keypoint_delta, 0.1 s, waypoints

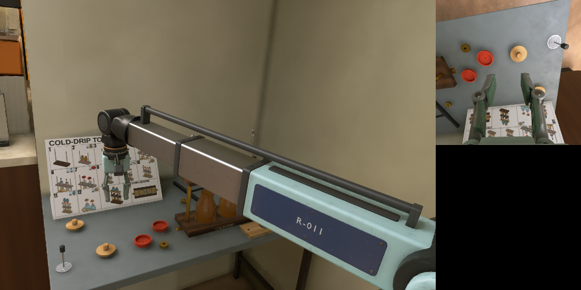R -264 462 839, 1 100 0, -91 1 -40, 40. Camera 1433, 3 32 95, 100 -9 0

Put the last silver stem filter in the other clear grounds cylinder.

R431542459497500502498499500
